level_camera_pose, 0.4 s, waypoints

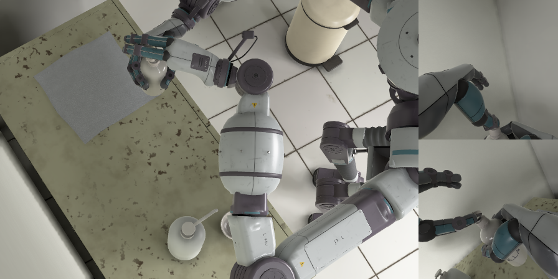R -23 1327 643, 2 31 -95, -100 0 -2, 27, tips 21 33 151, 30 80 153, 6 79 153. L -36 1196 662, -74 55 38, 64 74 20, 91, tips 21 -5 154, 30 -116 155, 6 -116 154. Camera 1565, 8 93 35, 100 -9 0
R494832411502531405400500498027t500500500i500500500m500500500 L491799416426555538564574520091t500500500i500500500m500500500

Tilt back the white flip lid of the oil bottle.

R494831411502532405400500498012t504525494i500483495m500492497 L487797415426555538564574520095t500504500
